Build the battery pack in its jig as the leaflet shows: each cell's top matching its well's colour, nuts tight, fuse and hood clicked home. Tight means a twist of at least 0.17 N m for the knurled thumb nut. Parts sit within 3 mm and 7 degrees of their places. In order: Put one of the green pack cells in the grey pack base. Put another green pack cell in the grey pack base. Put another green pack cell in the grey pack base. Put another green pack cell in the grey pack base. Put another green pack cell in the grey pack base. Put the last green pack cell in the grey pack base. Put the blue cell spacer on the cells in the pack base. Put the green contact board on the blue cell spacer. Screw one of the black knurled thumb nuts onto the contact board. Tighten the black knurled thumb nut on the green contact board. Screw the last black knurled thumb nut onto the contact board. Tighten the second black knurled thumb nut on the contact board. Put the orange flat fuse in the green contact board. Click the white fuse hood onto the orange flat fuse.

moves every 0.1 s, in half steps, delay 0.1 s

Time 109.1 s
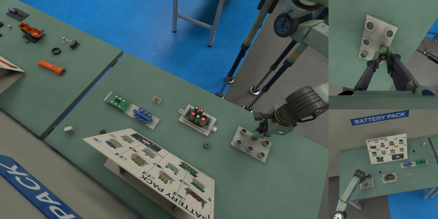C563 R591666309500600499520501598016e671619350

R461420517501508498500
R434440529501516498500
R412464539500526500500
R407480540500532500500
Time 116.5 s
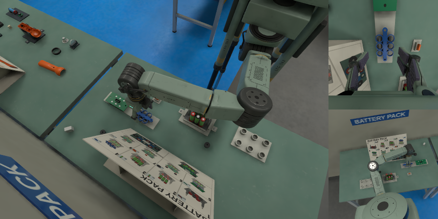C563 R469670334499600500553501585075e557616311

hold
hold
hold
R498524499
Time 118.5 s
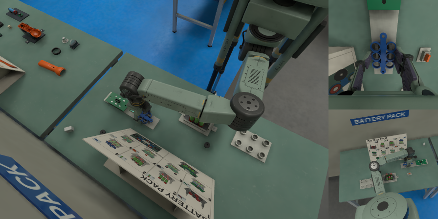C563 R468683336500600500553500585056e555622310

R500472500
R506444499
R528426498
R554432496
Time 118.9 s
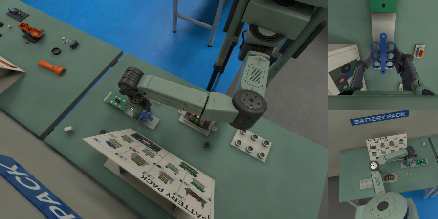C563 R469675336500600500553500585056e555619310

R579444494
R595460493
R605474492
R608482492
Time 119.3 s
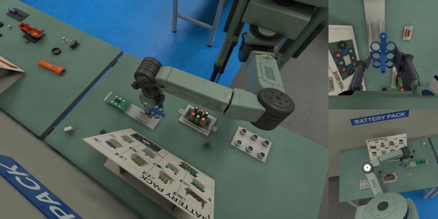C563 R486665334499600500553501585056e569613307

R607486493501500498500
R607488493
R607488493
R607488493
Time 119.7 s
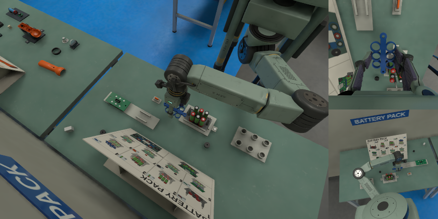C563 R508662333499600500553501585056e591611305

R601492492
R595496493
R572504494
R547510499
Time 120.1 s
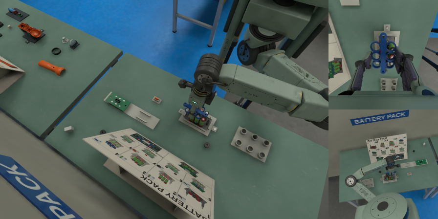C563 R528660332499600500553501585056e612613307

R523508499500500500500
hold
hold
hold
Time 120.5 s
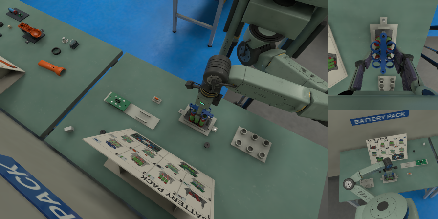C563 R532661331499600500553501585056e619615309

R500504500
R500508500
R499512502
R499512502501498498500
R500512500
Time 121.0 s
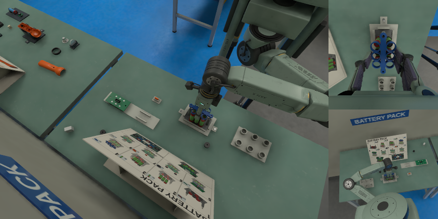C563 R532663331499600500553501585056e619615308

R500512500
R500512500
R500512500
R500512500
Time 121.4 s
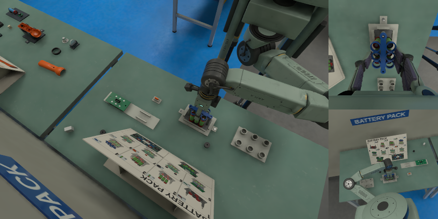C563 R532665332500600500552500585056e618616308

R500512500
R500512500
R500512500
R500512500
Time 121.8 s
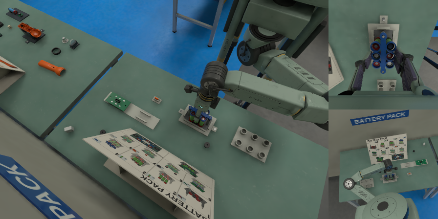C563 R532668332500600500552500585056e618617308

R500512500
R502508501
hold
hold
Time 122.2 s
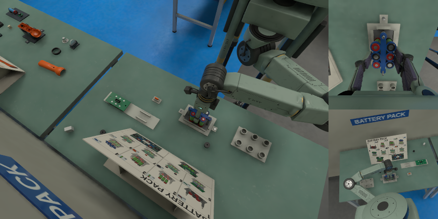C563 R532670332500600500552500585056e618618308

R500500500500500500500
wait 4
R500500500500500500512
hold
hold
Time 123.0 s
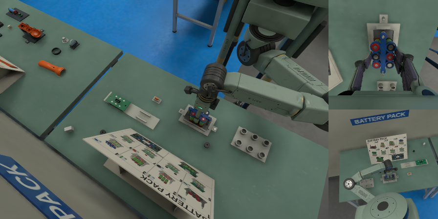C563 R532670332500600500552500585059e619618308

hold
hold
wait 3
R497472501
R488446504502500501500
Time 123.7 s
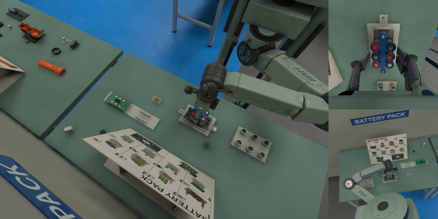C563 R532670332500600500552500585068e619618308

R455440513
R420458520500500500507
R394482527
R390502529
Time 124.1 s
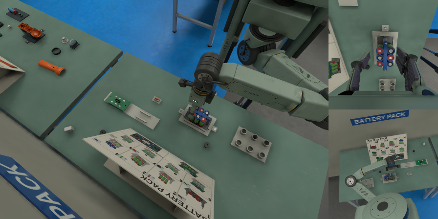C563 R523659334499600500552500585069e609612307

R389512530
R390516529
R387518529
R387520529
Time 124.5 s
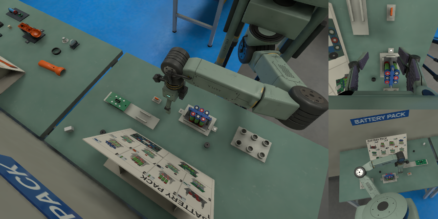C563 R500661340500600500552499585075e584608306

R390520529500502500500
R390520529
R389520528
R390520529
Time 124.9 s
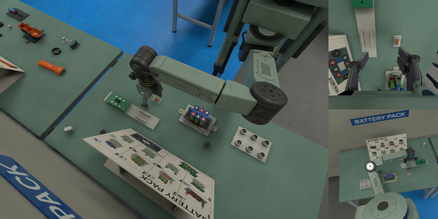C563 R477664346501600501553499585075e560609311

R389520528
R387520529
R393520528
R397520526
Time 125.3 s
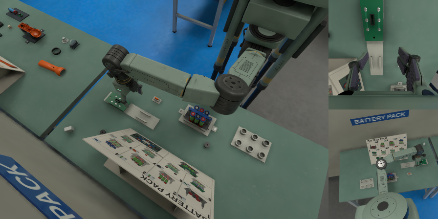C563 R455668352501600501553499585075e539613322

R415518521
R437514515
R465508508
hold
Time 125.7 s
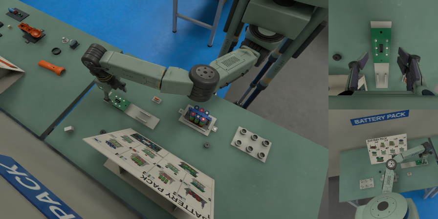C563 R437671356501600501553499585075e523617335

hold
R499500497
hold
hold
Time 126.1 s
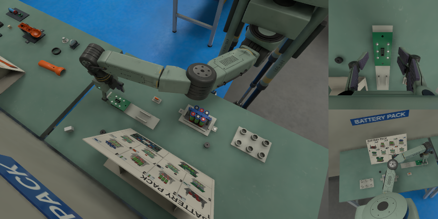C563 R435672357500600500553500585075e523618336

R505522496
R508544491499500502500
R508556491
R502544497
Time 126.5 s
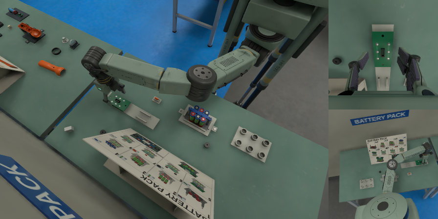C563 R436676356500600500553500585075e523620334

R500526500
R500510500
hold
R500500500500500500460
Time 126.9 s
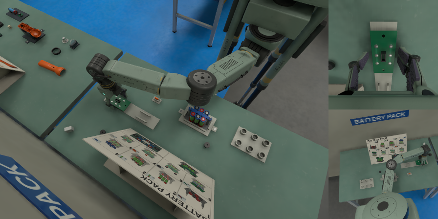C563 R436682355500600500553500585075e524622332

R500500500500500500460
R500500500500500500460
R500498500500500500460
R500498500500500500460
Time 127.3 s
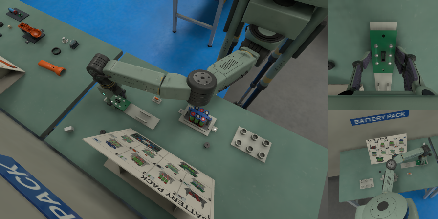C563 R436682355500600500553500585059e524622332

R500500500500500500490
R500500500500500500490
R500500500500500500490
hold
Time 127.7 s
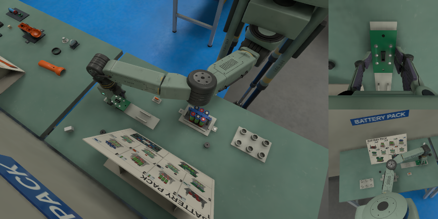C563 R436682355500600500553500585057e524622332

hold
R501470498
R507440497
R541430490
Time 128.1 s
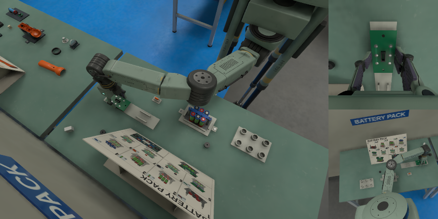C563 R436680355500600500553500585056e524621332

R577444480
R601462473
R611472472
R614482472
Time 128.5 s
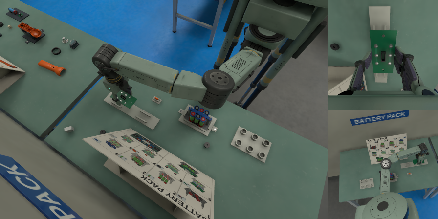C563 R449668352499600499553501585056e536613324

R613486471
R615488470
R614486472
R617486471
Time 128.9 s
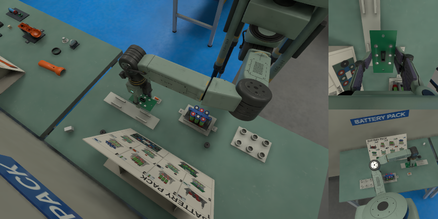C563 R473665346499600499553501585056e557609313

R615486470
R615486470e612504478
R614486472
R614488472
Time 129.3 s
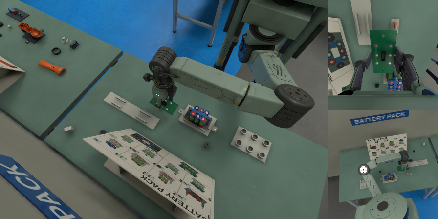C563 R496662340499600499553501585056e581608307

R615488470
R610490471
R603496474
R581504481
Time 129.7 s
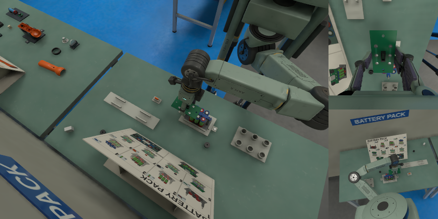C563 R519659334499600500553501585056e605610307

R555510487
R526508494
hold
hold
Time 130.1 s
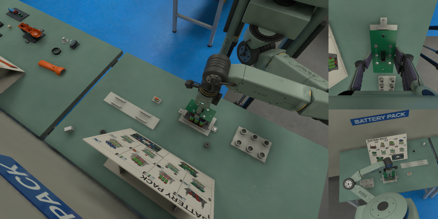C563 R532660331499600500553500585056e618613309

hold
R500504500
R500508500
R500512500
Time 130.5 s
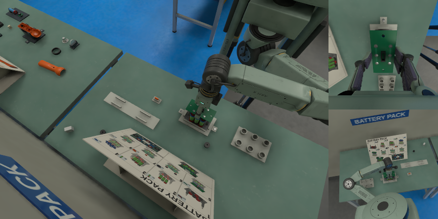C563 R532661331500600500553500585056e618613309

R500512500
R502512501
R502512501
R500512500
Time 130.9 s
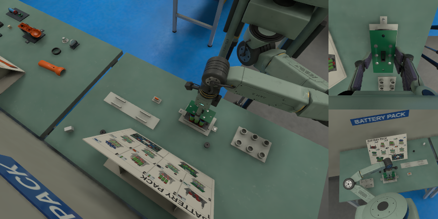C563 R532663331500600500553500585056e619614309

R500512500
R500512500
R500510500
R500510500
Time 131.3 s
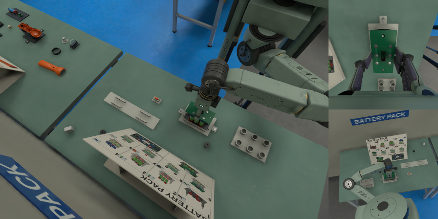C563 R532666332500600500553500585056e619616308

R500508500
hold
hold
R500500500
hold
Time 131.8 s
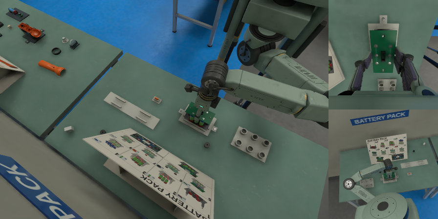C563 R532666331500600500553500585056e619616308

hold
hold
R500502500500500500511
hold
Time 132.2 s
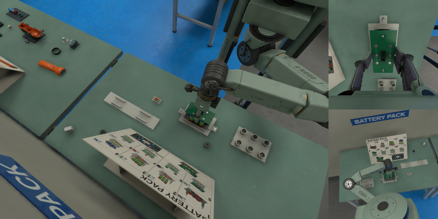C563 R532666331500600500553500585057e619616308

R500500500
hold
hold
hold
R500476500
